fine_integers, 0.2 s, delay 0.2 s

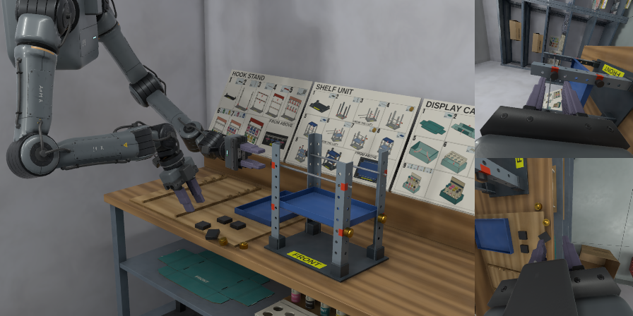R 372 -129 138, 40 5 -92, -59 -75 -30, 35. L 554 -72 247, 65 -76 1, 2 -1 -100, 34. Base. Camera 487 -1771 754, 0 96 -28, 100 -1 -1
37225,-12903,13843,-27211,10054,-5398,3488,55355,-7176,24735,-6556,17956,-18156,3365,0,0,0

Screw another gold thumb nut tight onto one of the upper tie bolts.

38957,-12181,10166,-29064,3094,-6123,3488,55373,-7189,24743,-6550,17961,-18161,3365,10,2,0
